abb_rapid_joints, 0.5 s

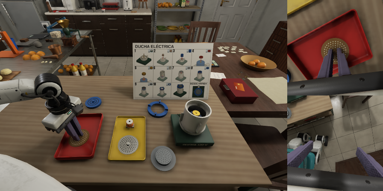R joints 8 137 24 105 -35 101 -152, 301 -322 403, 0 0 -100, 0 -100 0, 128. L joints 108 98 -123 125 -101 79 -50, 296 422 21, 0 0 -100, -98 -19 0, 13. Torso joints 372. Base. Head 27 41. Camera 145 38 510, 67 34 -66, 45 -89 0
T_ROB_R: MoveAbsJ [7.5,136.8,23.6,105.0,-35.5,101.0,-152.1], vmax, fine, tool0;
T_ROB_R: g_MoveTo 128.0;
T_ROB_L: MoveAbsJ [108.1,97.6,-123.0,125.5,-100.7,79.2,-49.6], vmax, fine, tool0;
T_ROB_L: g_MoveTo 12.5;
Set_torso [372.4];
Set_base [0.0,0.0,0.0];
Set_head [26.9,40.9];

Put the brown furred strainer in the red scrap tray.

T_ROB_L: g_MoveTo 65.0;
Set_base [-0.1,0.0,0.0];
